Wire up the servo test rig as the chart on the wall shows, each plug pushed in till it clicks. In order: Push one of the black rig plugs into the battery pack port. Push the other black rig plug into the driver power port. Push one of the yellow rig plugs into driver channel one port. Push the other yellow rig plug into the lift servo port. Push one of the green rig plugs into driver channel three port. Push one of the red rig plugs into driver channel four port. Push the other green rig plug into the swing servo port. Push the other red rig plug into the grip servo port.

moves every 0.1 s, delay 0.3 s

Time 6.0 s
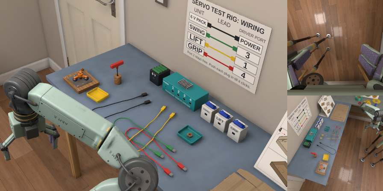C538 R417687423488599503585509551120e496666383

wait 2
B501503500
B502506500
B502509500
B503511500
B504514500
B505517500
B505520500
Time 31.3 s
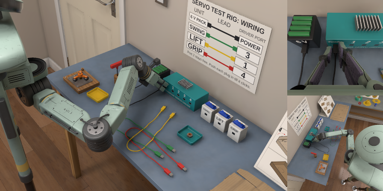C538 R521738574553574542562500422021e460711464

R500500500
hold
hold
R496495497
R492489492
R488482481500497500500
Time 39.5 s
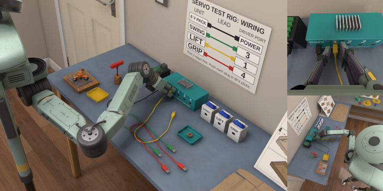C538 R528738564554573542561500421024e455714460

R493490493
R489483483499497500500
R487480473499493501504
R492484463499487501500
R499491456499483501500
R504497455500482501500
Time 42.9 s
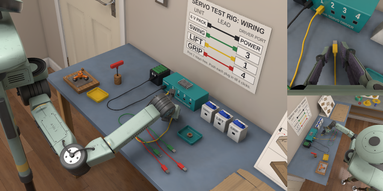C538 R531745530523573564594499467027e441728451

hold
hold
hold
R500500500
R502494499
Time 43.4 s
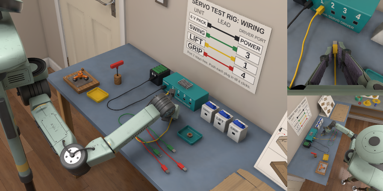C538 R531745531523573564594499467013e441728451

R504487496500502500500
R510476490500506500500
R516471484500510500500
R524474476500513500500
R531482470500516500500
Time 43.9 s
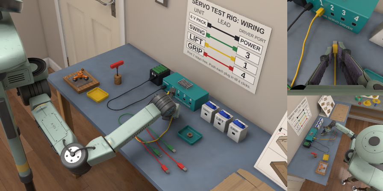C538 R532743530523573564594500466013e442727451

R536490465500518500500
R536497465500518499500
R537503465500519499500
R538507467500518499500
R536514477499516500500
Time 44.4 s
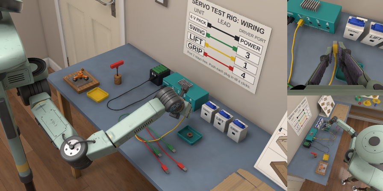C538 R545731517537573557583501444013e444718450

R532518488499512500500
R525514499499507499500
R516507505500503499500
R508501506
hold
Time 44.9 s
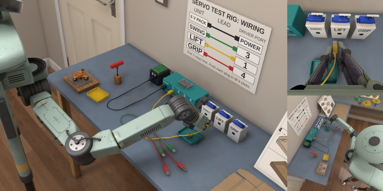C538 R563736503552574544564501424013e448716453

hold
hold
hold
hold
hold
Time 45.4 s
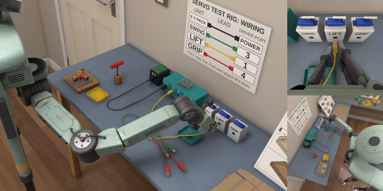C538 R568738505553573543562500422013e451716456

R503501502
R506501505
R507501506500501499500
R506500504
R505500503
R505500504
R505500505
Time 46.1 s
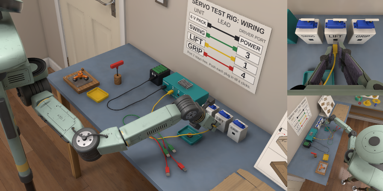C538 R570738506554573542562500422013e452716457

R506500505
R506500505
R507500506
R508501507
R509501508
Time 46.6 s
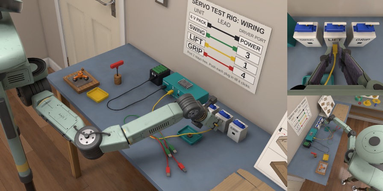C538 R572738508554573542562500421013e454715459

hold
hold
R503501503
R500501501501500498511
R499501500
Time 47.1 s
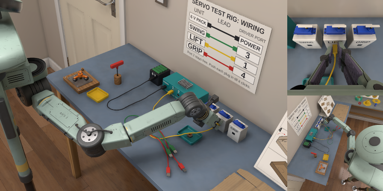C538 R573738508553574542562500421013e456714460

hold
hold
hold
hold
hold
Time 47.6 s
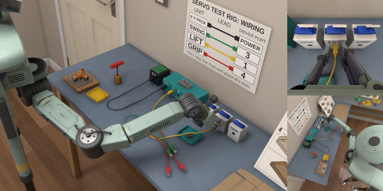C538 R573738509554573542562499421024e455715460

R496496497
R491490494500501501500
R483484490499506504500
R477483488499513506504
R473486490498520508500
R472491492498525510500
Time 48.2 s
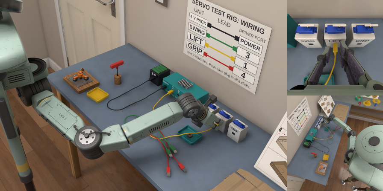C538 R571736507554573542561500421024e454714458

R472495495498528510500e490477492
R473499495498528509500
R473500497498529507500
R474501497497529506500
R475500497497529504500
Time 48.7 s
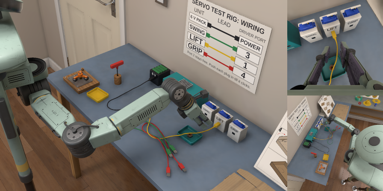C538 R558730503555581520529504404028e446703451

R475500498497529503500
R475500498497529501500
R474500498496530499500
R474500497496530498500
R473500497495530497500
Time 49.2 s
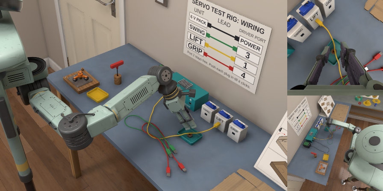C538 R544730501550586489477500403028e445693451

R473501496494529496500e507481512
R473504495494528494500e505476513
R477510492494526493500e507483513
R484514488494523493500e508490511
R493516488496516495500e506492509
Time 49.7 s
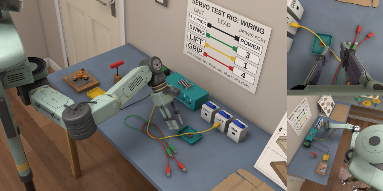C538 R530730499540581458431497428028e448685456

R499513491498509498500e504493507
R501506495499504499500
R501502499
hold
hold
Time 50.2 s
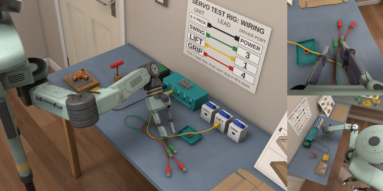C538 R523736494530573439411500455028e451679460

R505501493
R511502485500499501500
R518504476500498501500
R522504472500497500500
R523506470
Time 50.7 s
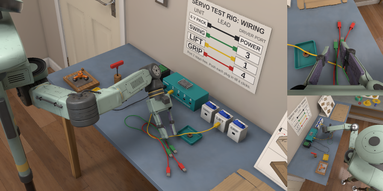C538 R525737492530573439410500456028e451679461

R520509473500498500500
R514513482500498500500
R507515491
R502512497
R500508498
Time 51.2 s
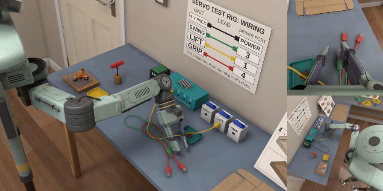C538 R535741479531573440412499453028e449681457

R496503498
R493501496
R492501496
R493501499
R493501505
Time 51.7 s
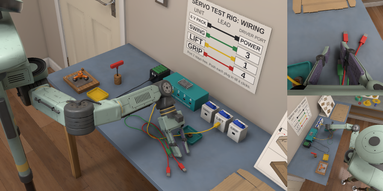C538 R535745477532573440412500452028e448684456

R492501510
R492501513
R493501514
R494501514501500500500
R494501514
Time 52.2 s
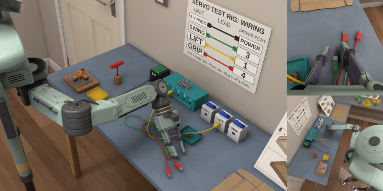C538 R532745478532573440412500452028e447683455

R493501513
R493501513
R493502511
R494502508
R496502505
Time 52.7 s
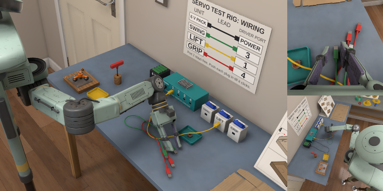C538 R528745485533573440412500452028e448683456

hold
hold
hold
R500502500501500500472
hold
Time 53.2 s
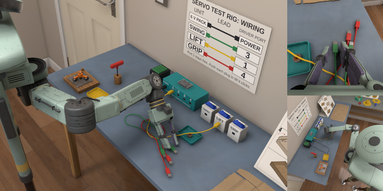C538 R526745488533573440412500452028e449683457

hold
R501502501
hold
hold
hold
hold
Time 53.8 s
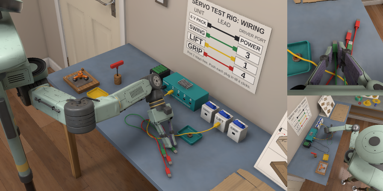C538 R526745488532573440412500452014e449683457

R501498501
R501492503500499500500
R501484508500494500500
R501477513499486500500
R502476519499479499500
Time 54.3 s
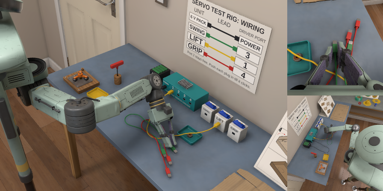C538 R526745488533574441412500452013e449683457

R502479525499474499500
R502486529499473499500
R503492530499472498500
R503496530499472498500
R502499530500472498500
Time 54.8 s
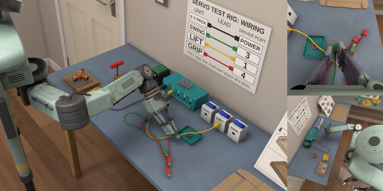C538 R527734498550572453432500427013e444677455

R501500530500472499500
R501501529500472499500
R501500529500472498500
R502500529501472498500e488510490
R502501530501472498500e490510491
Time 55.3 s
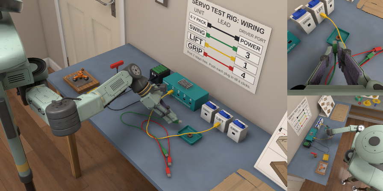C538 R528733513569570482475499403013e437678450

R501502531501471499500e493510493
R502504532501471499500e497511495
R503507532501472499500e502511498
R506511531501473498500e508513501
R509514528501475498500
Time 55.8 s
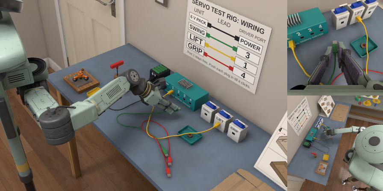C538 R529733529571568518525499403013e432683446

R511513522501483499500
R512508516501492500500
R509504509
R505501504
hold
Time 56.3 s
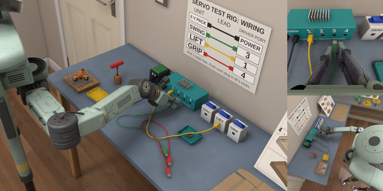C538 R533738543560566545561499421013e437689447

hold
hold
R502500501500501500500
R505500503500502500500
R506500504
R505500504
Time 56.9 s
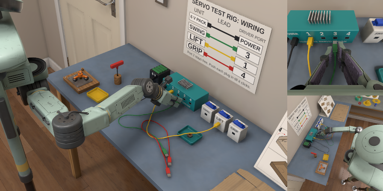C538 R535739545559566546561500421013e440690448

R505500504
R505500504
R505500504
R506500504
R507500505
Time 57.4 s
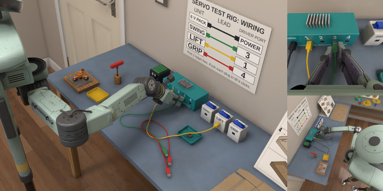C538 R538739547560566545560500420013e443690450

R507501505
R508501506
R509501507
R507501505501500499500
hold
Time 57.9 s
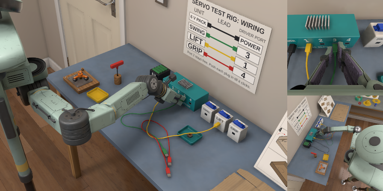C538 R540738548560567545560500420013e445690452

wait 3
R503501502
R500501500501500498511
R499501499
hold
hold
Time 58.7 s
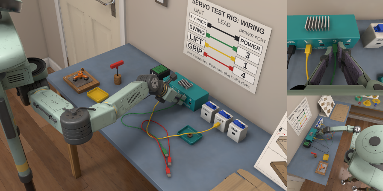C538 R540738549559567545560500420013e446690452

R500500500
hold
hold
R496495497
R491490492500501501500e489490494
R486484484500505504500e484482493
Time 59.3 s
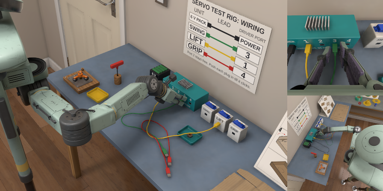C538 R540739549560566545560500420024e445690452

R482481477500511507504
R483483470500518511500
R486489465500522513500
R490494463499524513500e489479501
R492498463499526513500e495490501
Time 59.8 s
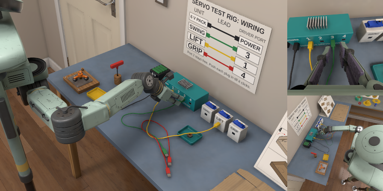C538 R534733542560569540553503416025e439684449

R495500465499526511500e501498502
R495502465498527510500e504504501
R495501466497528509500e505497504
R495500467497528507500e506497505
R496500467497528506500e507499505
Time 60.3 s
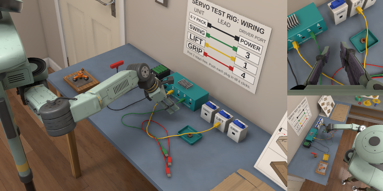C538 R529730524556582515512510401028e433676448

R496501467497528505500e507498505
R495501467496529503500e509502505
R495500467494529502500e510503505
R495500467494529501500
R495500466494528499500
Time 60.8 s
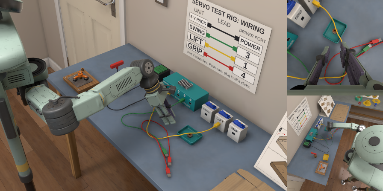C538 R526730506545588486463504407028e436676450

R495500466493528498500
R494500464492528497500
R495501464491527496500
R495504463491526495500
R496509464491524494500
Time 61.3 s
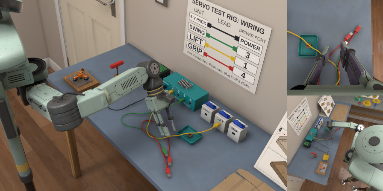C538 R523730489530585458422497438028e439674453

R498514467491521494500
R500514478494514496500
R501513487496508498500
R500507494498503499500
hold
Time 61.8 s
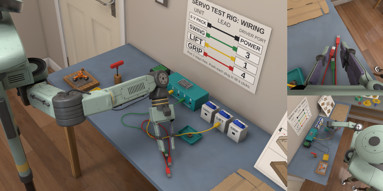C538 R521733470513575435402499478028e442674455

R500500500
hold
hold
R500502498
R500505496
R500510492501501500500
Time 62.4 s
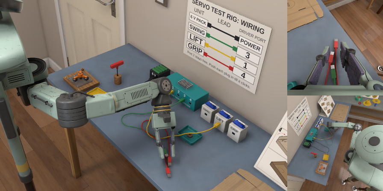C538 R521737467510572432401500485028e443675456

R500513489501502500500
R501514488
R501513490500501500500
R501511493
R500508495
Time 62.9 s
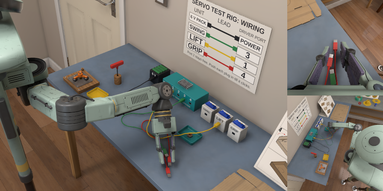C538 R521741463509573432401500487028e443677454

R500504497
hold
hold
R500502499
R500502498500500499472
hold
